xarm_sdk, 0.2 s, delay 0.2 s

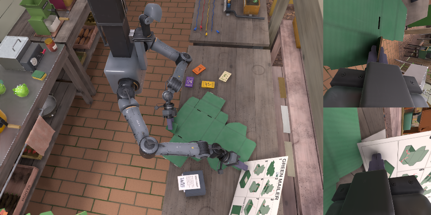R 732 -530 51, 85 -22 -47, 46 -10 88, 0. L 292 -301 31, 13 -73 -67, -43 -65 62, 7. Base. Camera 443 -996 1408, -14 52 -85, 99 12 -9
right.set_servo_cartesian([732.2, -530.3, 50.5, 118.1, 0.7, 75.9])
right.set_gripper_position(0)
left.set_servo_cartesian([292.2, -301.3, 30.7, 137.2, -23.2, -13.0])
left.set_gripper_position(61)
base.move(0.0, 0.0, 0.0)

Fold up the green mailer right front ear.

right.set_servo_cartesian([732.7, -530.4, 50.2, 118.1, 0.7, 76.0])
right.set_gripper_position(45)
left.set_servo_cartesian([292.0, -301.5, 31.3, 137.1, -23.4, -13.3])
left.set_gripper_position(0)
